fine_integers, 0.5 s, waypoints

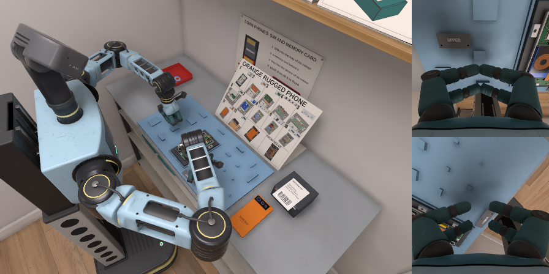R 384 -145 68, 13 0 -99, -73 -67 -10, 25, tips 19 -21 109, 19 20 109, -19 21 109, -19 -21 109. L 378 159 72, 4 0 -100, 21 -98 1, 0, tips 19 5 109, 19 -8 109, -19 -6 108, -19 7 108. Base. Camera 175 -588 900, 28 56 -78, 90 -44 1
38378,-14507,6844,-28170,12415,-1879,2489,1860,-2059,10894,1857,2050,10926,-1857,2078,10892,-1857,-2063,10901,37806,15862,7203,31197,3236,678,0,1856,510,10857,1857,-801,10863,-1857,-639,10834,-1857,680,10813,0,0,0

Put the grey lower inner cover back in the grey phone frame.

34239,-10445,3488,-23917,18957,-2472,2500,1860,-2100,10887,1857,2024,10912,-1857,2085,10882,-1857,-2069,10892,36814,24369,7469,31232,3241,-40,0,1856,380,10767,1857,-662,10766,-1857,-538,10699,-1857,591,10683,-18,-5,-4
